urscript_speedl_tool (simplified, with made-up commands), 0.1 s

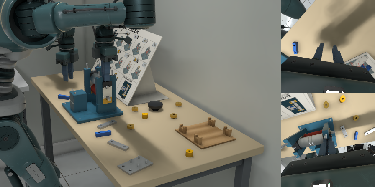R -120 429 1299, 1 100 0, 47 0 -88, 4. L -312 527 1589, 0 100 0, 38 1 93, 30. Base. Camera 576, 0 35 94, 100 -1 0

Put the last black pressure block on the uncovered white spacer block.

right: speedl(in_tool([0.000, 0.000, 0.000, 0.00, 0.00, 0.00]), a=5)
right: rq_move(210)
left: speedl(in_tool([0.000, 0.000, 0.000, 0.00, 0.00, 0.00]), a=5)
left: rq_move(186)
set_base([0.000, 0.000, 0.00])
